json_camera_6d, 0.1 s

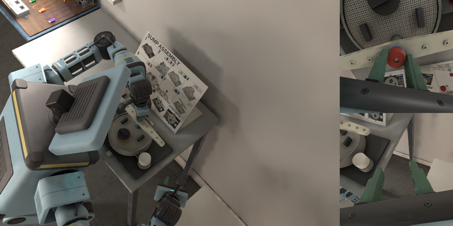R 15 266 1286, 10 -28 95, 97 25 -3, 43. L -134 14 1485, -11 52 85, -26 -84 48, 29. Base. Camera 2271, 12 -52 -84
{"right": {"position": [0.015, 0.266, 1.286], "rotation": [0.233, -0.925, -0.301, 0.967, 0.253, -0.031], "gripper": 0.043}, "left": {"position": [-0.134, 0.014, 1.485], "rotation": [-0.960, 0.167, -0.224, -0.258, -0.836, 0.484], "gripper": 0.029}, "base": [0.000, 0.000, 0.000]}

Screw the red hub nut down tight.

{"right": {"position": [0.015, 0.265, 1.287], "rotation": [0.233, -0.925, -0.301, 0.967, 0.253, -0.031], "gripper": 0.043}, "left": {"position": [-0.134, 0.014, 1.485], "rotation": [-0.968, 0.140, -0.209, -0.228, -0.841, 0.491], "gripper": 0.023}, "base": [0.000, 0.000, 0.000]}
